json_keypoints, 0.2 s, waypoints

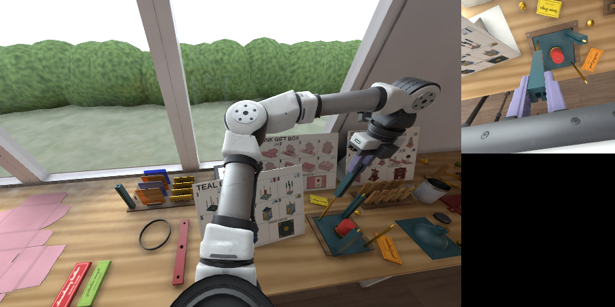R 548 -440 338, 0 0 -100, -1 -100 0, 20. Base. Head -7 39. Camera 255 -11 674, 77 -9 -63, -12 -99 0
{"arm": {"points": [547.4, -439.9, 457.8, 547.6, -420.1, 337.8, 547.4, -459.8, 337.8]}, "base": [0.0, 0.0, 0.000], "head": [-0.122, 0.679]}

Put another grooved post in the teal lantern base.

{"arm": {"points": [548.8, -438.7, 445.8, 548.9, -428.5, 325.8, 548.8, -448.5, 325.8]}, "base": [0.0, 0.1, 0.000], "head": [-0.124, 0.679]}
